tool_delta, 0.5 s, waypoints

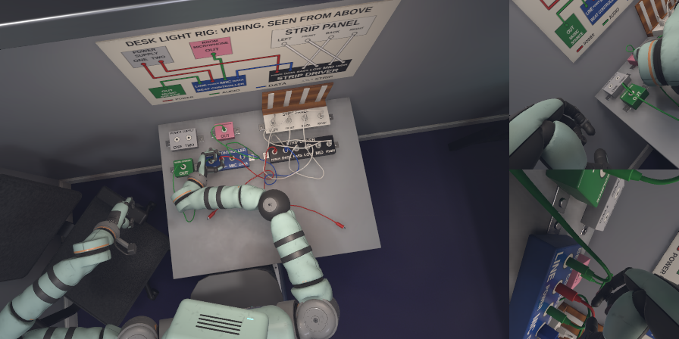R -128 1069 226, 84 41 37, -40 0 91, 6, tips 11 26 90, 15 53 93, 6 37 53. L -383 963 29, 8 100 1, 1 1 -100, 12, tips 14 -22 90, 14 -57 91, 5 -36 62. Base. Camera 1150, -2 99 17, 100 2 0

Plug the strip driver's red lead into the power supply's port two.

R394463499504515502505t503496500i500503499m500499509 L616516506496514519499t500500500i500500500m500500500 B500500500
